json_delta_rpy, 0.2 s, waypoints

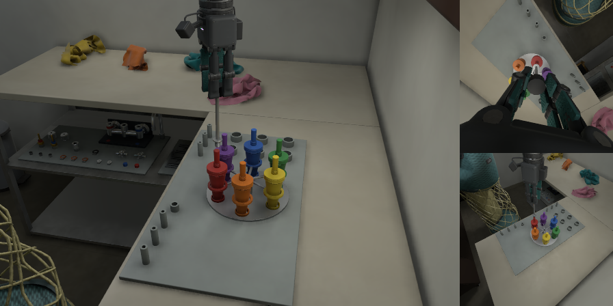R 692 -317 313, -1 0 -100, 6 100 0, 29. Camera 392 -1030 627, 36 77 -53, 91 -42 0

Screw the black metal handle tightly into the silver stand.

{"arm": {"position": {"x": 38.7, "y": -3.6, "z": -12.4}, "rotation": {"roll": -0.2, "pitch": -0.6, "yaw": 9.0}, "grip": 0.00}}
